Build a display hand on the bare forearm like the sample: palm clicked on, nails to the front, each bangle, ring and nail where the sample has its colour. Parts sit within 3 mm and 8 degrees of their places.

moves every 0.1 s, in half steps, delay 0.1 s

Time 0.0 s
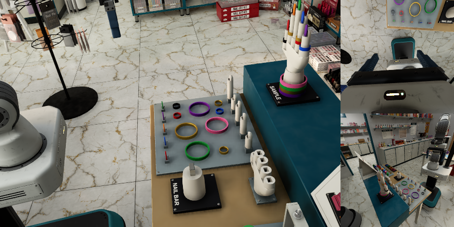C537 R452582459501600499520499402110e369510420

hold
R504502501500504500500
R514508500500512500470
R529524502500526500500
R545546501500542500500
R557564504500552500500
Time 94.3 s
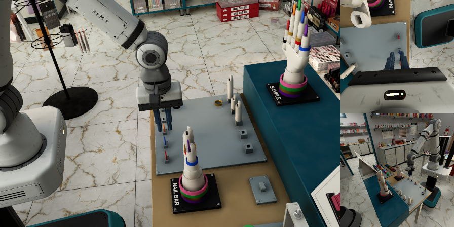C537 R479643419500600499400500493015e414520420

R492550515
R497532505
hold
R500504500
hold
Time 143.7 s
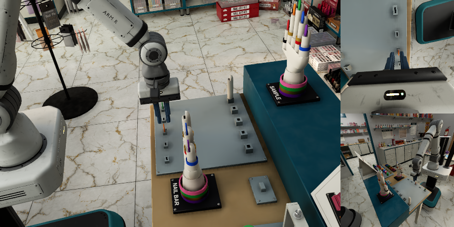C537 R477650436500600500400500493015e418522428

R499516504
hold
hold
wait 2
R498500500500500500485
R498502500
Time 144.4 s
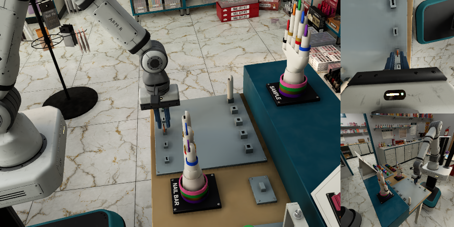C537 R477653437500600499400500494015e419523428

hold
hold
hold
hold
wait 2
R500486500
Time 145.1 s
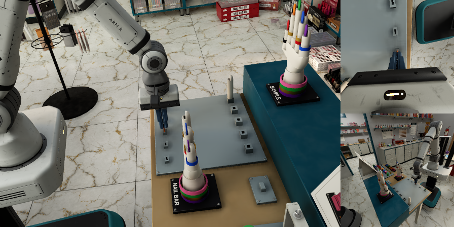C537 R477654437500600499400500494001e419523428

R502472498
R506456485
R512444470
R517432453
R520424442
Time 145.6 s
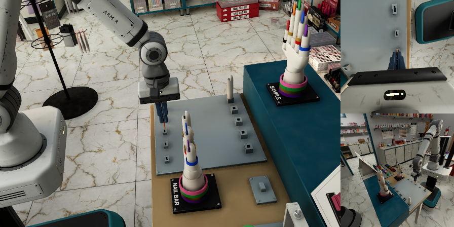C537 R478643432500600499400500494001e412519425

R523420438
R525422436
R525424434
R525424434
R525424434
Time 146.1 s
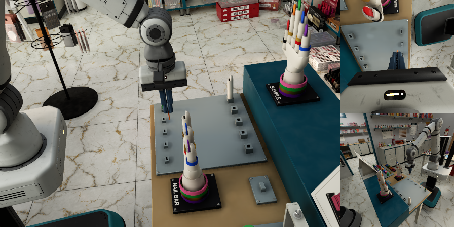C537 R485622415500600500400500494001e405516418

R524426432
R526428429
R526430429
R525440434
R521450440
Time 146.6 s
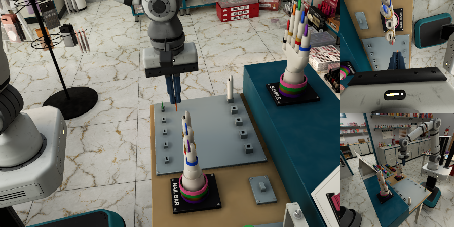C537 R491602396500600499400500494001e405516413

R516472457
R510490474500500498500
R504500487
hold
hold
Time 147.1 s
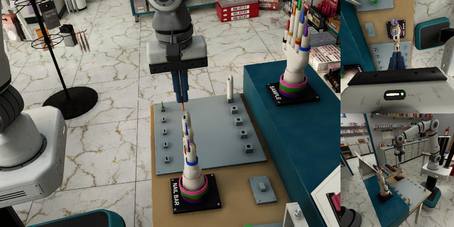C537 R494597388500600499400500494001e407517411

hold
hold
R500506500
R500514500
R500518500
R500518500
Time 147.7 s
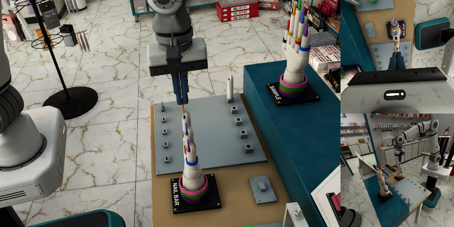C537 R494599388500600499400500494001e407517411

R500516500
R500514500
R500514498
R500512498
R500508500
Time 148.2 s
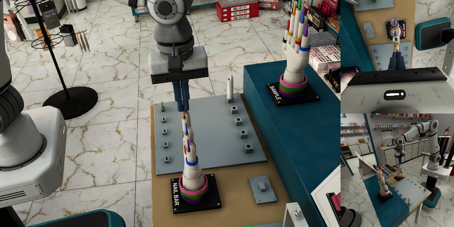C537 R494604388500600499400500494001e409518411

hold
hold
hold
R500500500500500500512
hold
hold
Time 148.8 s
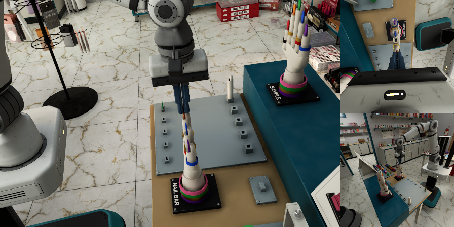C537 R494604388501600499400500494008e409518411

hold
hold
hold
hold
hold
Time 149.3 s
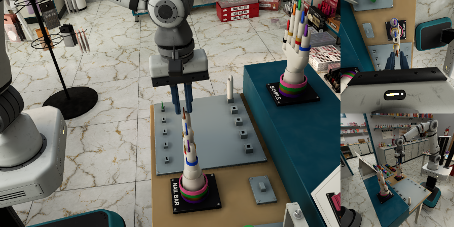C537 R494604388501600499400500494013e409518411

hold
hold
hold
R500486500
R503474506500500500519
R512472527
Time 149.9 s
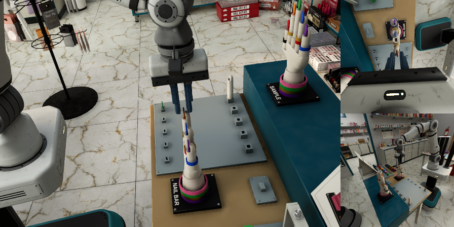C537 R494602388500600499400500494013e408518411

R522480551
R533496574
R539510587
R542520593
R542526593
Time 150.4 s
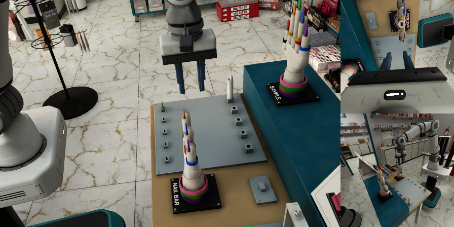C537 R502601405500600499400500494032e414520417

R542528593
R542530593
R540534591
R539536589
R539538589
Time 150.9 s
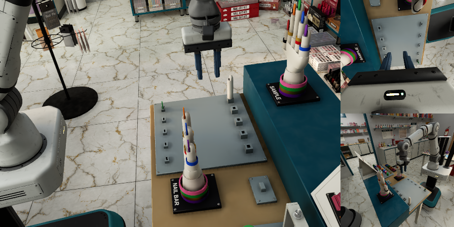C537 R514609430500600499400500494032e426527426

R539540589
R539542587
R539544585
R537548584500500502500
R536552582
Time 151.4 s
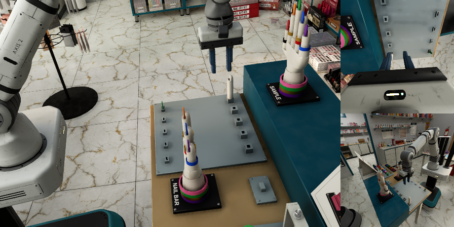C537 R525620454500600499400500494032e439539437

R533560576
R528564565
R518566542
R509564519502500498500
R503548504
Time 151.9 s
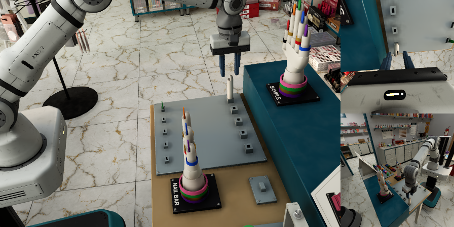C537 R532637470499600499400499494032e448552445

R500532498
R498516498
hold
R500498500
hold
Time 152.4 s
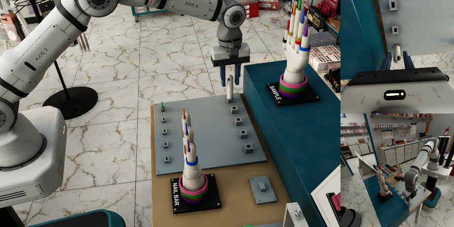C537 R532643470500600499400500494032e449553445

hold
hold
R500500500500502500480
R502502500
hold
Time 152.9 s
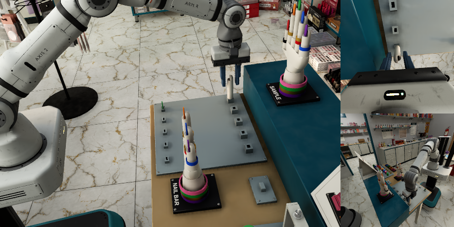C537 R532644470500600499400500495027e449553445

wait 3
R500500500500500500494
hold
hold
R500484498
R497466496
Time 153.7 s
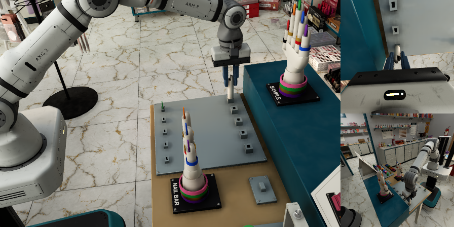C537 R532643470500600499400500495018e449553445

R494446485
R487438468
R478432447
R469432430
R468432420
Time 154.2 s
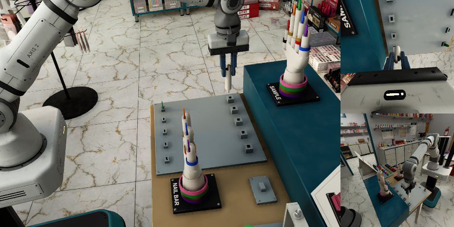C537 R528626459500600500400500495018e441542438

R468436418
R466440418
R465442416
R465444414
R465446414
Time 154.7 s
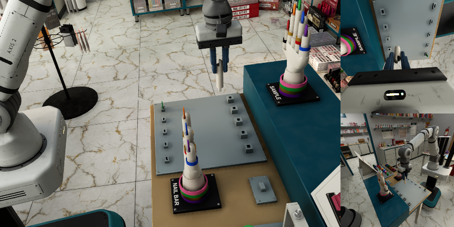C537 R519610436500600500400500495018e429529427

R465446414
R465446414
R465448412
R465450412
R465450412500498500500
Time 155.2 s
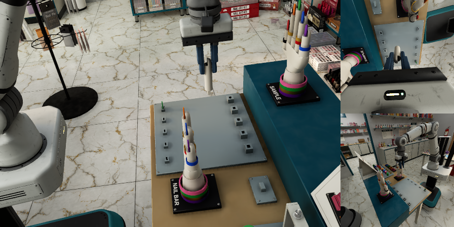C537 R509596413500600500400500495018e418522418

R463452411
R462454409
R465456410
R465464416
R469474424
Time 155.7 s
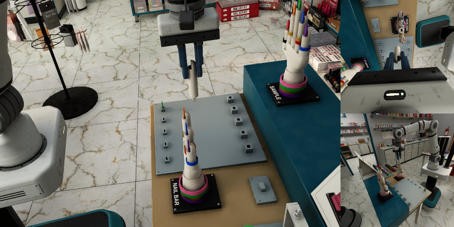C537 R499585389500600500400500494018e409518411

R478498447
R489524469
R496554488
R497568496
R498558500
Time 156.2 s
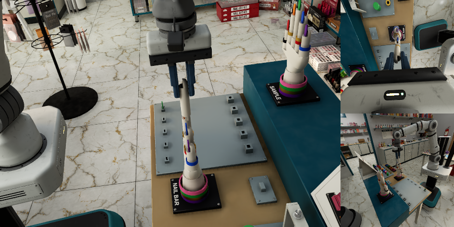C537 R495593381500600500400500494018e409518409

R500538502
R500518502
hold
hold
hold
hold
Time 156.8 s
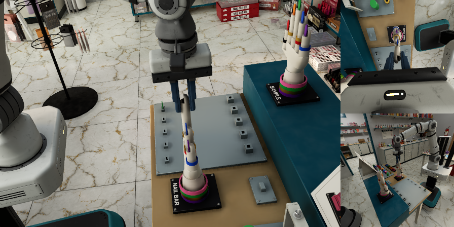C537 R495598381500600500400500494018e409518408

R500512498
R502524498500500498500
R502528500
R500522500
R498518500
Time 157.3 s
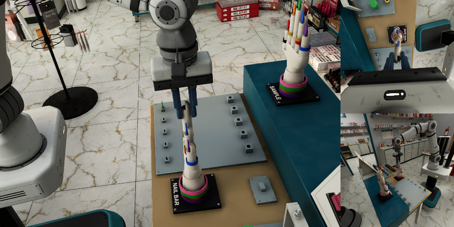C537 R495604381501600499400501494018e410519408

R500514500
R500514500
R500516500
R500516500
R500510500
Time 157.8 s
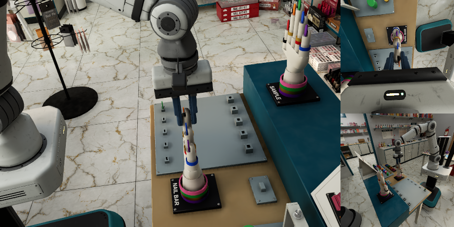C537 R495608381500600499400500494018e412519408

hold
hold
R502500500
hold
hold
hold
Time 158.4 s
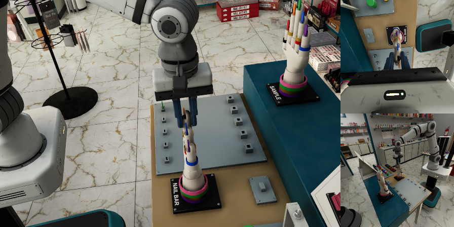C537 R495608381500600499400500494018e412520408

R500500500500500498511
hold
hold
hold
hold
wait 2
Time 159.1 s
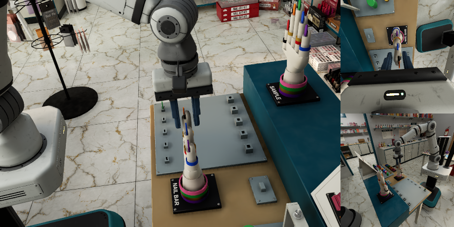C537 R495608381501600499400501494029e412519408

hold
R500484500
R500464502
R497444508
R493438521500500500486
R487456550
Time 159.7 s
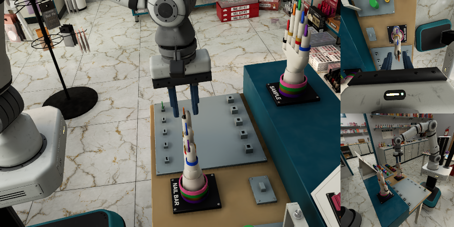C537 R495598383501600499400501494029e408518409

R481486578
R478516594500500502500
R478536596
R478548594
R477554592500500500500
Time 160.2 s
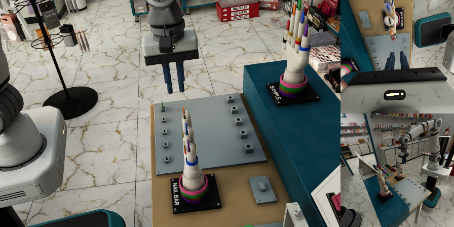C537 R490603407501600499400501494015e402515417

R477556590
R479560588
R478562586
R478564586
R480564584
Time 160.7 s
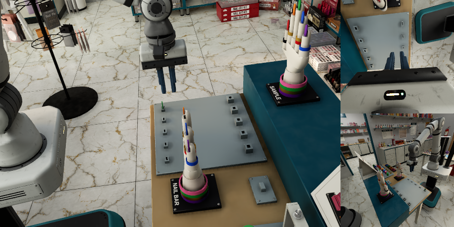C537 R484619431501600499400501494015e403515424

R480566582
R480568582
R479570580
R479572578
R481572576
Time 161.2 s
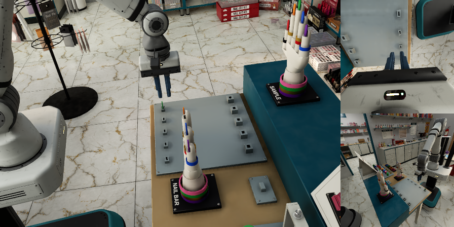C537 R479638453501600499400501494015e411519433

R484570569
R484564559500500502500
R490548540
R495530521
R497514507
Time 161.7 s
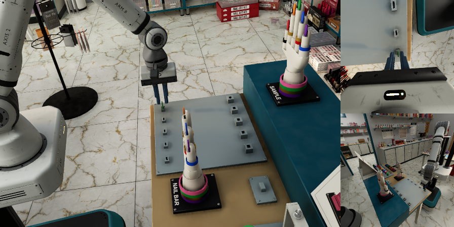C537 R476653466500600499400500494015e419525442

R498504502
hold
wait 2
R500500500500500500485
R498502502
hold
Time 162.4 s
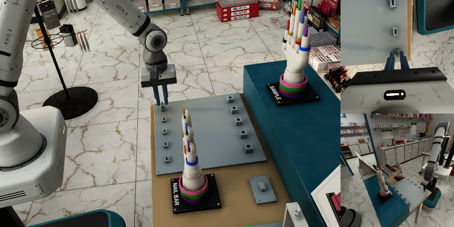C537 R475654467500600499400500494007e420525443

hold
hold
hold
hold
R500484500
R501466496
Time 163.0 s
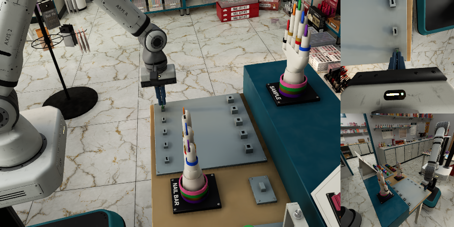C537 R475654467500600499400500494001e419525443

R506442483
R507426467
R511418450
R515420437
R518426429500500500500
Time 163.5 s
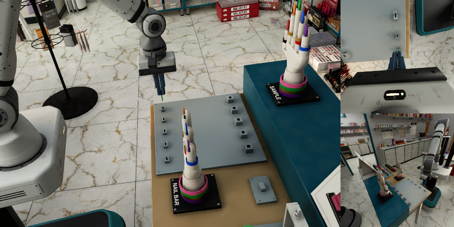C537 R477636458500600499400500494003e408518434

R517432425
R519434422
R519436420
R518438418
R520440418
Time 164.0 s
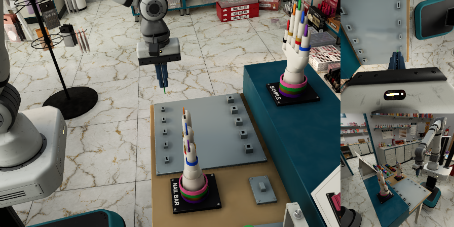C537 R482618437500600500400500494001e401515425

R520442416
R520444416
R520446414
R521448412
R521452412
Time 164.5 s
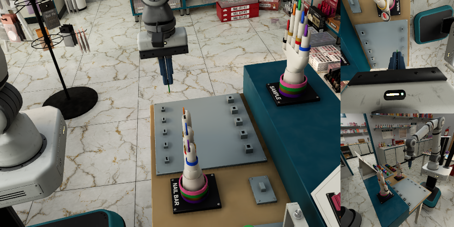C537 R487602414500600499400500494001e400514419

R521454410
R521458408500500498500
R521462408
R520474414
R519488426
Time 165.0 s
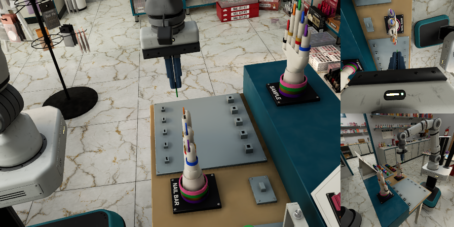C537 R492591390501600500400501494001e404516412

R511504452
R505514477
R501512492
hold
hold
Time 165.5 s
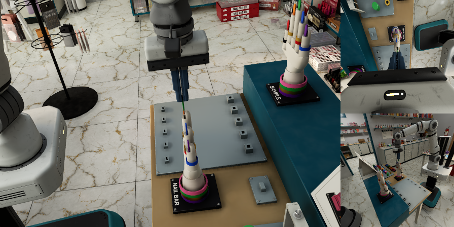C537 R494592381501600499400501494001e407517409

hold
hold
hold
R500506502
R500514502
R500518500
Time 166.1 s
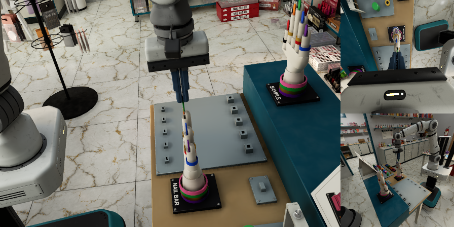C537 R494593381501600499400501494001e408518409

R500518500
R500516500
R500514500
R500512500
R500512500
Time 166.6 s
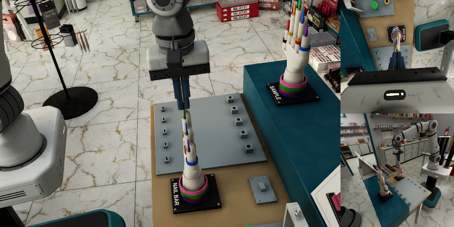C537 R495597381501600499400501494001e408518409

R500508500
hold
hold
R500500500500500502512
hold
